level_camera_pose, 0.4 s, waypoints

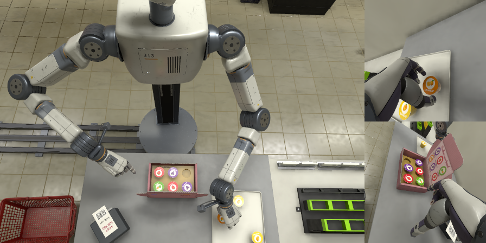R -220 1024 216, 0 100 0, 89 0 -46, 72, tips 15 -12 123, 15 106 124, 6 44 75, -10 40 66, -21 39 60. L 225 1130 11, 0 100 1, -51 -1 86, 38, tips 15 -10 125, 15 -83 126, 6 -44 74, -10 -40 66, -22 -39 59. Base. Camera 1987, 3 92 38, 100 -4 0
R445756304500600500589500454072t500500500i500500500m500500500r500500500l500500500 L556783253500600501449499586038t500500500i500500500m500500500r500500500l500500500 B500500500

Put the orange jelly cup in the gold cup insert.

Rm500499500 L556787253500600501449500586038r500500499l500500499
